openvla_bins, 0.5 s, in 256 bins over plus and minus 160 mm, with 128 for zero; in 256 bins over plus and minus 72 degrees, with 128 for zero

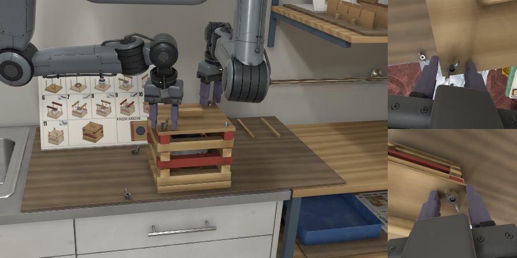R 51 -92 1456, -10 89 44, 75 -22 63, 44. L -79 -16 1256, -2 84 54, 99 8 -8, 44. Base. Camera 680, 4 -92 -38

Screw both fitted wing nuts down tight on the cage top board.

123 129 124 122 130 123 119 122 128 129 113 127 130 119 128 128 128
